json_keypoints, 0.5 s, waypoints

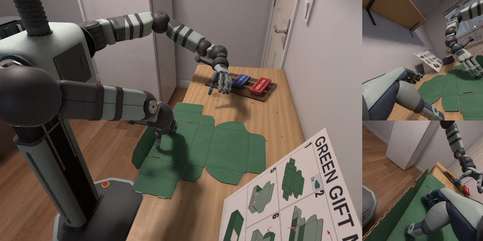R 410 -38 896, -20 4 -98, 12 99 2, 68, tips 12 1 105, 17 81 105, 4 82 105, -10 82 102. L 559 166 970, -16 -67 -72, -48 69 -54, 81, tips 12 11 103, 18 -87 105, 3 -89 105, -11 -90 102. Base. Camera 611 -583 1399, -19 78 -60, 98 22 -4
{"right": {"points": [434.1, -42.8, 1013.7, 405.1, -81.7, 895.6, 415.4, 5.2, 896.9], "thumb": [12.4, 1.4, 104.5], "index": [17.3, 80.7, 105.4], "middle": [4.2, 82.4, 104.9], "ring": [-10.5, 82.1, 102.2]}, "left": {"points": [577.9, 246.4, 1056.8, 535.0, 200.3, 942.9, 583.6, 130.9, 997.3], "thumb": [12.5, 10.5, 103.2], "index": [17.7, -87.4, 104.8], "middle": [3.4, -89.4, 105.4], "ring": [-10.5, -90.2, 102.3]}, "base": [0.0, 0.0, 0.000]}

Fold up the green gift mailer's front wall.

{"right": {"points": [433.8, -43.4, 1017.1, 403.2, -67.1, 898.6, 433.1, -6.5, 898.0], "thumb": [12.5, 8.9, 104.5], "index": [17.3, 71.3, 105.2], "middle": [3.5, 70.3, 104.9], "ring": [-10.4, 68.1, 102.2]}, "left": {"points": [615.0, 244.5, 1021.5, 542.1, 189.3, 929.0, 612.6, 127.3, 965.2], "thumb": [12.5, 11.0, 103.6], "index": [17.7, -89.2, 104.7], "middle": [3.4, -89.6, 105.4]}, "base": [0.2, 0.0, 0.000]}
